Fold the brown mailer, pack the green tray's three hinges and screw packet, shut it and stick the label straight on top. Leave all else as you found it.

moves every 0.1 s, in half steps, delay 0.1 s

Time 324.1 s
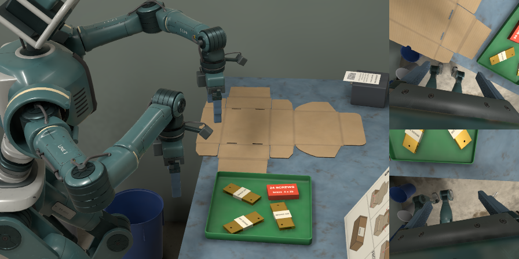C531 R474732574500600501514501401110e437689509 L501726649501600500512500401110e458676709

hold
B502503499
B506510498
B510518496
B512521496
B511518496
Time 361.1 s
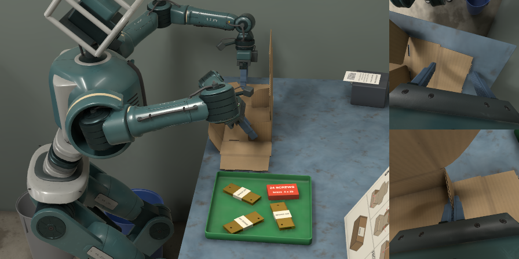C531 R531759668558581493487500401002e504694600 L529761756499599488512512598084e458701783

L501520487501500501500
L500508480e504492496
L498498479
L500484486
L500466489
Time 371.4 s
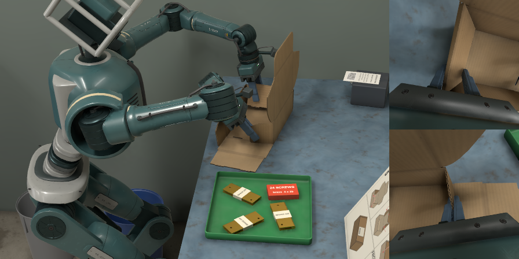C531 R532760666560579487480499402002e504693601 L539755722522597491462500408039e470702775

hold
L518512498494502489496
L531518499490502476490
L535522498488500472495
R496534504 L535524495488500475496
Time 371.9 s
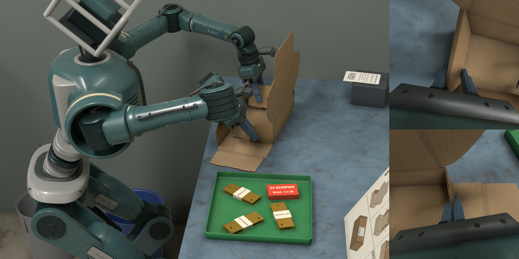C531 R532760666560579487480499402002e504694601 L542756722531594487460500408031e468704777

R500522503502496518500 L528526499493500485496
R504508501506498525500 L520522502
R506504503506498523500 L514518505
L509514505500496500490
L506512506501496499490
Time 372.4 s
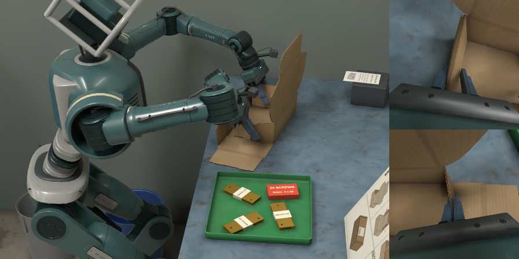C531 R533759666553584490481501402002e504694598 L547758721541589480459499409030e466707778

L503512503503498500490
R501510501499498504500 L501510501503498500490
L501510499500496500490
L500510497500496500491
L501510496500498500492
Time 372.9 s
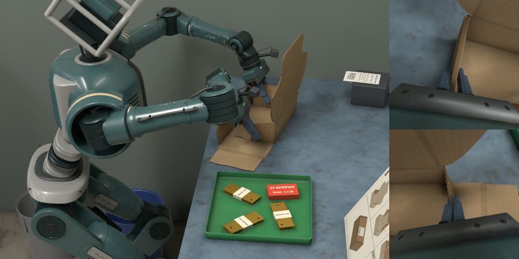C531 R533759666553585490480501402002e504694598 L548758722542589481459500409016e466707779

hold
L498508493500498500496
hold
L500508492
L501508493
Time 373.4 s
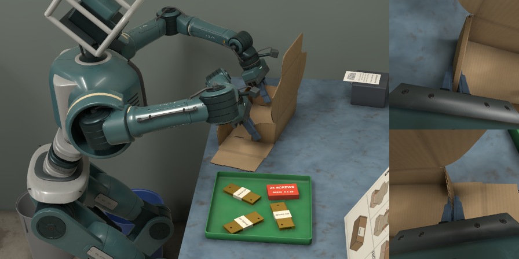C531 R533759665553584490480501402002e504694598 L548759723542589482459501409009e466707779

L501508496499502501505
L503510500500504500500
R497510503 L503524506500502500496
L502538504
L500542500
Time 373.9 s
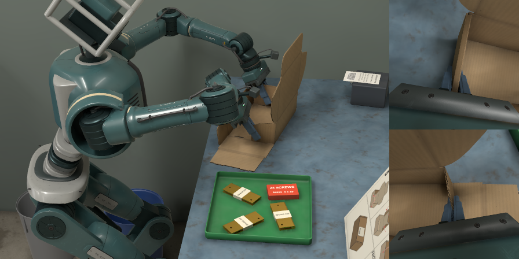C531 R533759666553584490481501402002e504694598 L548761723542589481457501410011e466707779

L499546501
L499544501
L499540501499498501495
L499526501497498500496
L499512499
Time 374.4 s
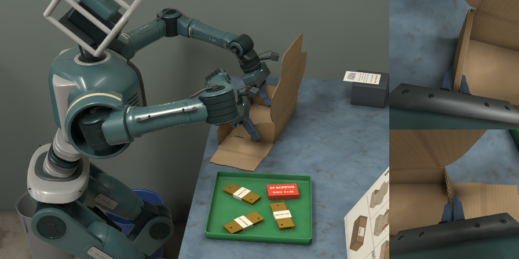C531 R533759666553584490481501402002e504694598 L549761723542589482458501409009e466708778

L499510499
L499508499497500500497
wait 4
R497526503493498493500 L500498500497502500504
R497540503487498482500 L501490499
R497538503490498487500 L507488498
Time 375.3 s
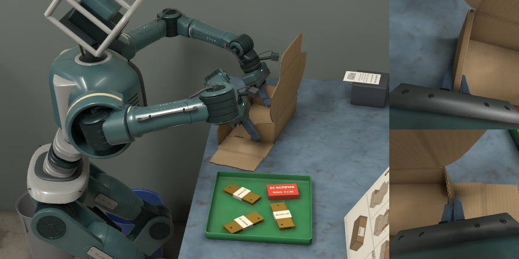C531 R533760666556582489480500402002e504694599 L548761723542589481457501410011e466708779

L514494497499502501500
R496536502 L520498494
R496534502497496506500 L522500491
R497520500502496518500 L517502491
R499508499506498528500 L507504496
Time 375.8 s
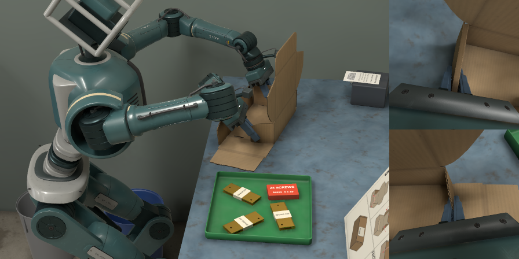C531 R533760666562577486480499402002e504694602 L552759721541589480456500410013e469708776

R500504500506498525500
R499508501502498516500
L503502500500500500494
L503502500500500500494
L501502499500500500494
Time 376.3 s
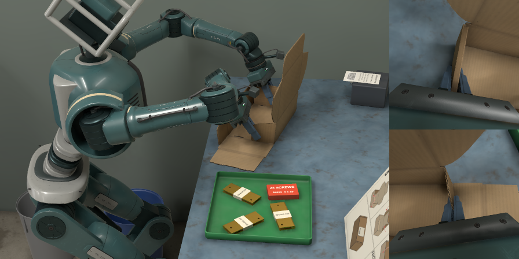C531 R533759666553584490480501402002e504693598 L552759721541589480456500410012e469708776

L498502496499500501495
hold
hold
L501504499499504501510
L503508500
L501522501500504500500
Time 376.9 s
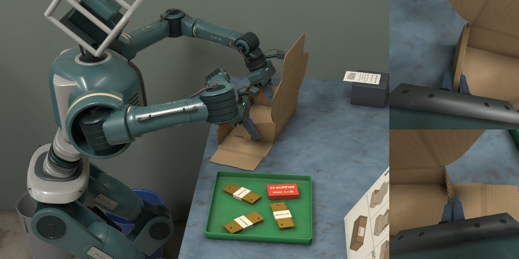C531 R533759666553584490480501402002e504693598 L553760721541589481456501410014e469708776

L500536503e500508500
L500542503e500508500
L500548503499500501492
L499548504
L500544506500500500492
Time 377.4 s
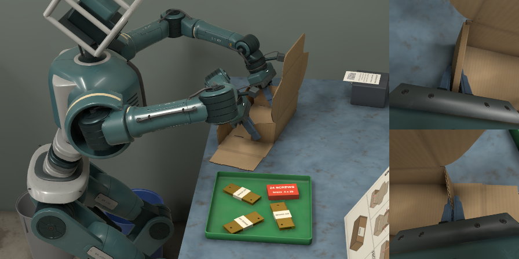C531 R533759666553584491481501402002e504694598 L553761721541589479455500411014e470708776

L500528506
L499514504
L500510503
L499510501500502500500
L499510501499502499497
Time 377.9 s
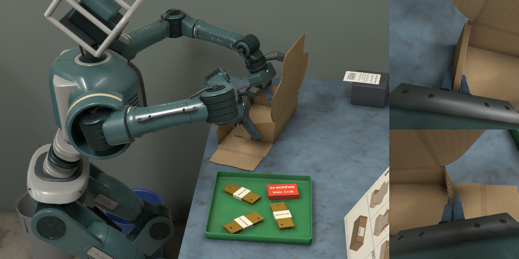C531 R533759666553584490480501402002e504694598 L553761721541589481456501410009e470708776

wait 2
L499506501497502500515
L499502501497500500500
L499496501
L500492500
hold
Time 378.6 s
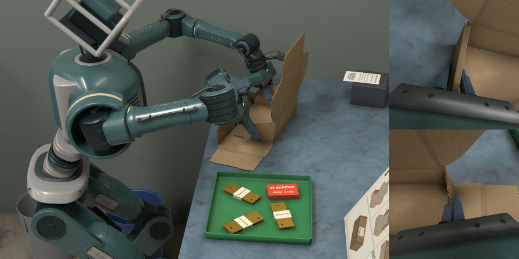C531 R533759666553584490480501402002e504694598 L553761721541589481456500410024e470707776

L500496500
hold
hold
L501502501
hold
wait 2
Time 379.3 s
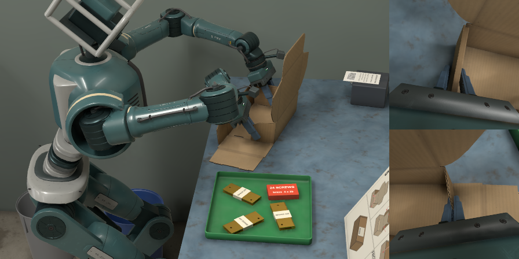C531 R533759666553584490480501402002e504694598 L553759721541589480456500410024e469707776

L501518499
L501532499500498500500
L501536499
L499544499
L499544499500500503500
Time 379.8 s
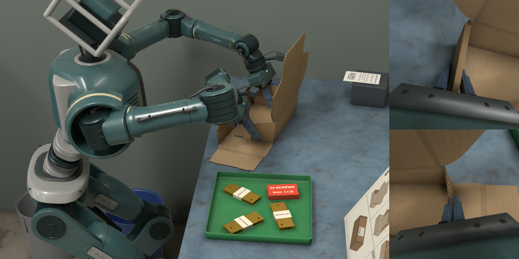C531 R533759666553584490481501402002e504694598 L553761721542589480457500410024e469708776

L500544500500500503476
L501542499
hold
hold
hold
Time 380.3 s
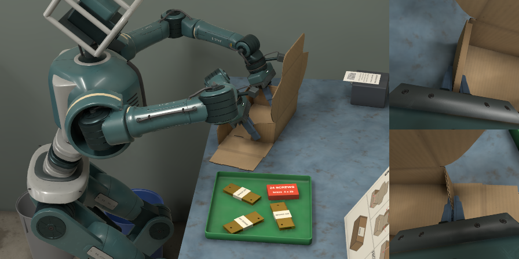C531 R533759666554584490481501402002e504694598 L553762722540590482457501410009e470708775

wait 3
L501536496496500499504
L501518496
L501500496
R504512501497496506500 L498496496497496497500
R511512503499492504500 L496496499497492497500
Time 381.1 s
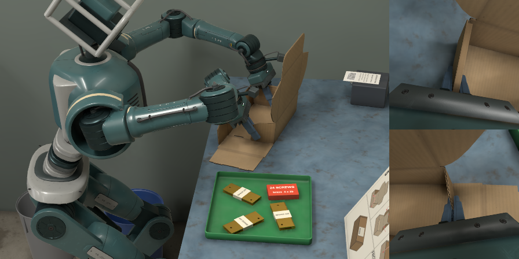C531 R533759666554584490480501402002e504694598 L552762722540590482457500410009e470708775

R518510504499490504500 L490496502496486496500
R526510505497486506500 L486496503496480496500
R531512505499484507500 L480496503498474496500
R535512506500480506500 L476496502498470496500
R536512509500478506500 L475496501497468494500
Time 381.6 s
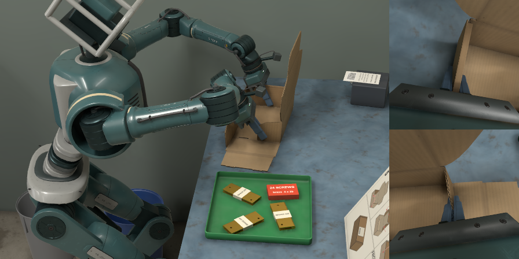C531 R539759666555583494488501401002e504694596 L549762723542590489473501404009e468707777

R536512512499480504500 L475498501497468494500e492492506
R533512512499482507500 L477496498498470496500e492488506
R529512514500482506500 L480496498498474496500
R520512511500486506500 L486496497498480496500
R513512510500490506500 L491496497498486496500
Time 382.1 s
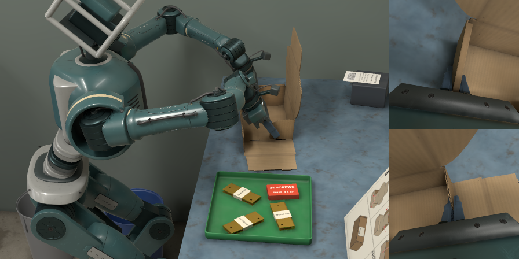C531 R548759669555583503504500400002e504696595 L542762724543590501501501400009e466705778

R506512506 L497498497
hold
hold
R500500500500500500500
hold
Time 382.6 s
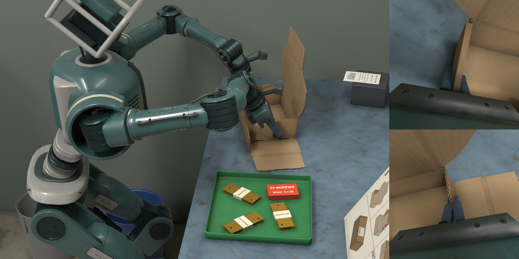C531 R550759670555583505508501400002e504696595 L540762724543590503507500400009e466705778

hold
hold
R500500500500500500500
hold
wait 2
R500500500500500500512
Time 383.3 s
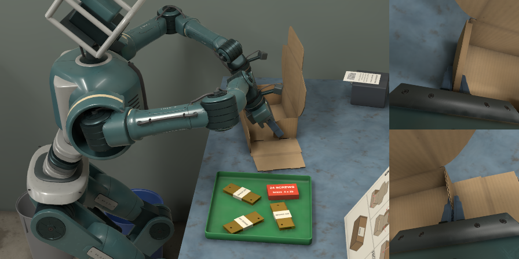C531 R551759669556583505507501400002e504696595 L540761724545589503507500400009e466705778

L500506500
R500502500500498506525 L499510501
R497504503496498524500 L499512501
R496502504494498538500
R496494504494500541500
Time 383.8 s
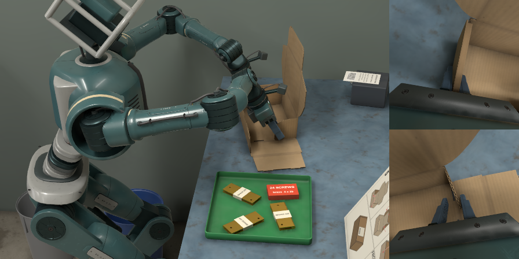C531 R550759670546589504508500400030e504697595 L541761724544590503507500400009e466705778

R497486506495502537500
R496478530498500523500
R498476557
R511486566501500490500
R527498559502500480500
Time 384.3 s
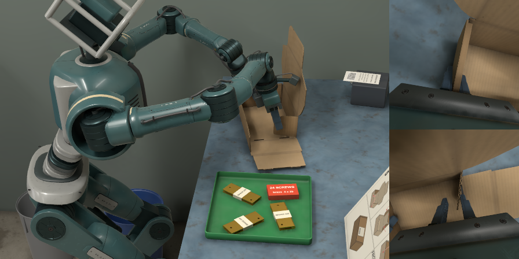C531 R549754678527596501509499400030e505697606 L541761724544590503507500400009e466705778

R536504543502500477500
R539504532502500477500
R529502519502500483500 L499510501500500497500
R514500505503502491470
R491486486509516503500
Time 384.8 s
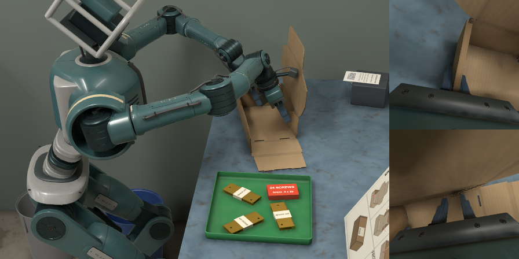C531 R557755687543590503508500400030e504698616 L540761724544590504508500400009e467705778

R470472468517536514500
R449458452530560523500
R442450436536576529500 L497512506
R455454437532578528500
R461468457526572525500
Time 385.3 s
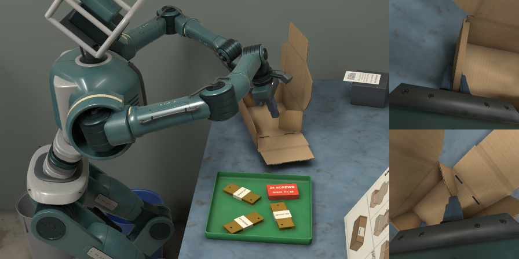C531 R546746676529596508461519410000e504694604 L541761723545589502508498400009e466705778

R463484467523572525500
R464484468525574526500
R464486468523572525500e492496451
R461488468520568522500e489494448
R453488463519560521500e485496438
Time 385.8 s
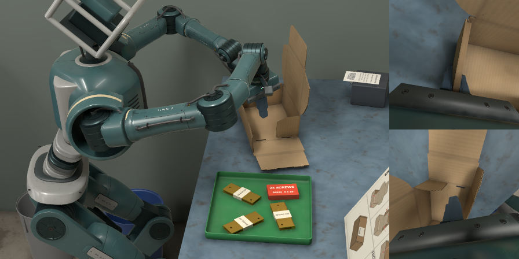C531 R536741667513598515411518459000e503693589 L540761723545590503507499400009e467705778

R441488452515552519500
R425492439510534513500
R419502437506514506500
R450542463
R487580496499500501500
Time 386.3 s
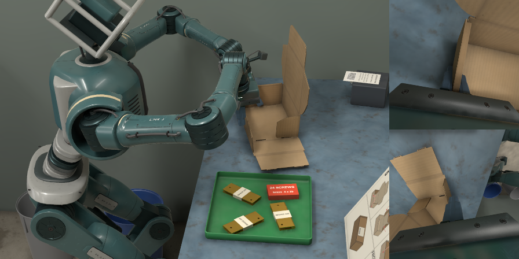C531 R519739653509597522401511492000e496693569 L540761723545589503507500400009e467705778

R506580511
R507554513
R504526507
R503510503
hold
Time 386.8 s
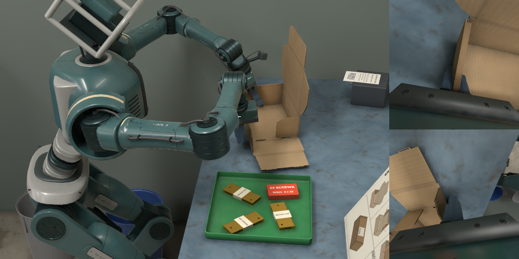C531 R519754654508597521401510491000e497700569 L540761723544590503507499400009e467705778

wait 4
R500498500
hold
hold
hold
R544494500500498497500e503494508
R584490502501496496500e507494518
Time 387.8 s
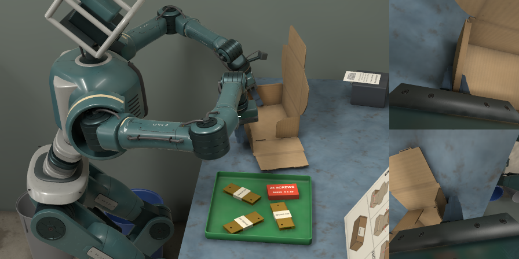C531 R519754654508597521401510491000e497700569 L540761723544590503507499400009e467705778

R584492514501498496500e515500534
R561496528
R543496542
R531498552
R515500556
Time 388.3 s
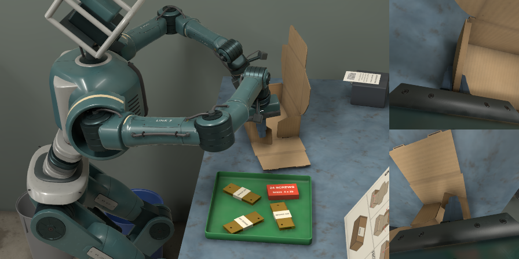C531 R536752660510597522401512490000e501699578 L540761724544590504509500400009e467705778

R501500559
R486502555
R476502551
R470502540
R467502529
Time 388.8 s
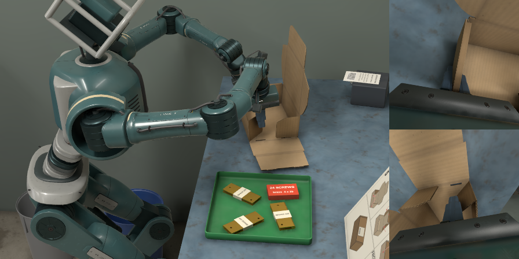C531 R535752674510597522401512490000e504699591 L540761724544590503507500400009e466705778

R476504516
R490500507
R513480504500502503500
R534456499499506507540
R539442482500528508540
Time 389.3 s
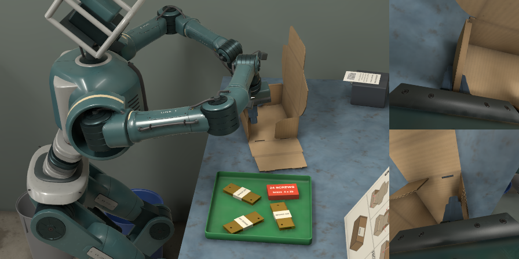C531 R532751678510597522401512491000e504698594 L540761723544590503507500400009e466705778

R533442460500554508540
R526454439499570510540
R518472426499578513540
R512492415497580514540e485480449
R508506411498580517540e483486445
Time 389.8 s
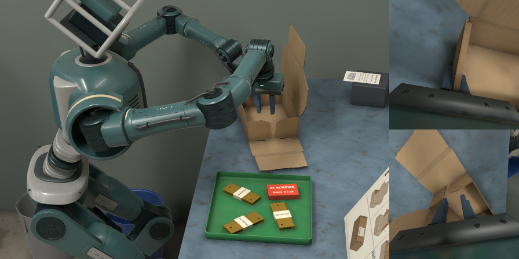C531 R539738666510598517408503538034e502691589 L540761724544590503507500400009e466705778

R505522414498580517540
R504540418496580518500
R500562425496580518500
R497576434495578517500
R496566452495560511500
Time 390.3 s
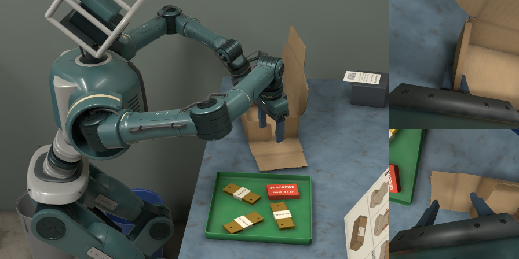C531 R541746644503600509459493591079e498692575 L540761724544590503507500400009e467705778

R498544470496538507500
R498522487499518504500
hold
R501500501
hold
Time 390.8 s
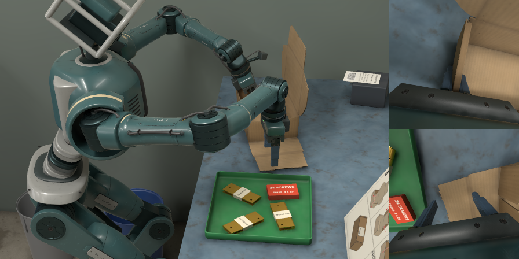C531 R540756636498600506490494599083e498696571 L540761724544590503507500400009e467705778

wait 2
R500518500
R500536500
R500540500500502500500
R500528506
R500516514
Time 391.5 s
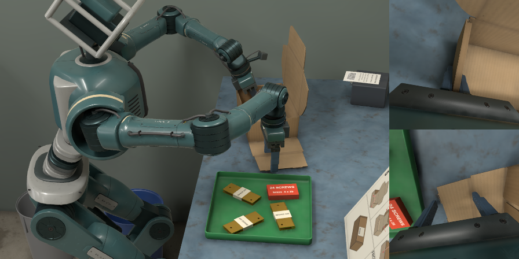C531 R540761636499600506490494599083e498699571 L540761724544590503507500400009e467705778

R499504521
R498492517
R499478510
R499462510
R500452514
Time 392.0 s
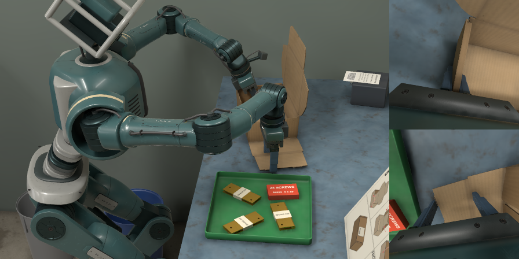C531 R540762638499600505491495599084e499699573 L540761724544590503507500400009e466705778

R500446520e500468517
R499446527e500468520
R498450534
R497456541
R497466547
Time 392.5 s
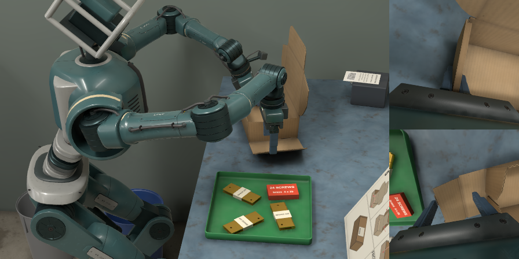C531 R540748643499600505491495599084e499692577 L540761724544590504508500400009e467705778

R498478540
R501504496
R506532445503500500500
R506562428518500501500
R504576440533500504500
